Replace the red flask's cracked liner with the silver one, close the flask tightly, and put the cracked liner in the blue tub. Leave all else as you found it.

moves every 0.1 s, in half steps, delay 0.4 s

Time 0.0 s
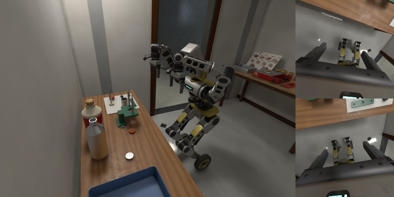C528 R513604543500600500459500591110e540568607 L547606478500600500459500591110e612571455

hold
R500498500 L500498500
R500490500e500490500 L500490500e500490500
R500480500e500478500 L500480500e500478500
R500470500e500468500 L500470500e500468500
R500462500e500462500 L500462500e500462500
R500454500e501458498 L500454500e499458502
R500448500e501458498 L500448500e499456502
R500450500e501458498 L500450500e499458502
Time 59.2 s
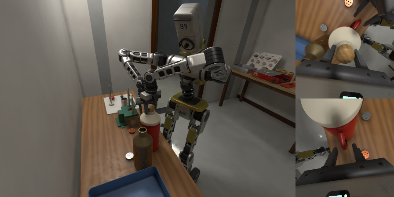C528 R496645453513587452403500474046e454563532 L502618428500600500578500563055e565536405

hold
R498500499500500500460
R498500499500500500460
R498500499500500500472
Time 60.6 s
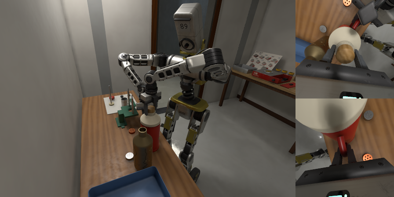C528 R497652449512586451403500476016e454568527 L502620428500600500583500555055e565537405

L499506497499608502500
L499506497499610502500
L501508498501610503500
L501508498501610503500e503518488
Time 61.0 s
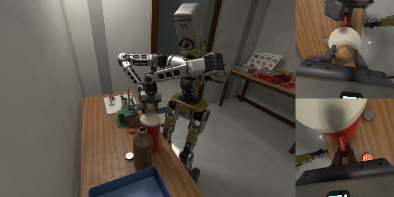C528 R497652449512586451403500476016e454568527 L502620428500600500600500496055e565541402

L499508497501608503500
L499508497501608503500
L501508498501610503500
L501508498501610503500
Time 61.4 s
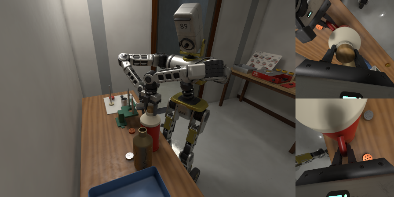C528 R497652449512587451403500476016e454568527 L502620428501600500567499426055e566546400

L501508498502610501500
L501508498502610501500
L501508498502608501500e504516493
L501508498502608501500e504516493
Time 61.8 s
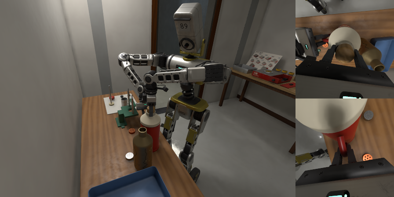C528 R497652449512587451403500475016e454568527 L502620428500600499494499400055e566549398

L502508496502610501500e504516493
L502508496500610500500
L501508498500610500500
L500506496500608500500
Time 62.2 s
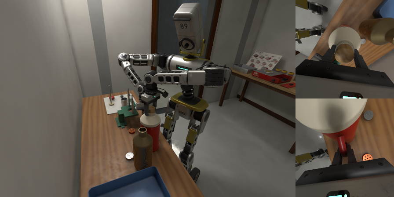C528 R497652449512587451403500475016e454568527 L502620428500600500425500434055e566553397

L500506496500608500500
L500506496500610500500
L501506498499610502500e502510496
L502506496499608502500
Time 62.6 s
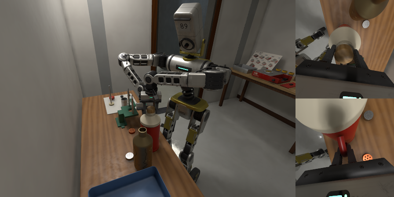C528 R497652449512587451403500475016e454568527 L502620428500600500400500508055e566556396

L499504497499598502500
L499504497499584502500
L499504497499564502500
L500504496499546502514
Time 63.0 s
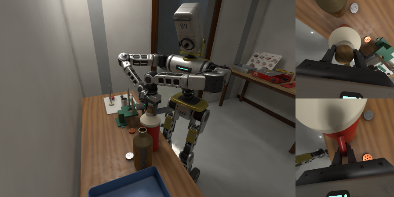C528 R497652449512587451403500475016e454568527 L502620428500600500436500577055e566558395

L500504496499526502500
L501502498
hold
L500498500500496500500
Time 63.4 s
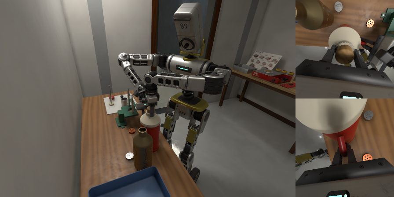C528 R497652449512587451403500475016e454568527 L502621428500600500486500599055e566560395

L498500499500480500500
L498500499500460500500
L500500500500438500500e502490501
L500500500500418500500
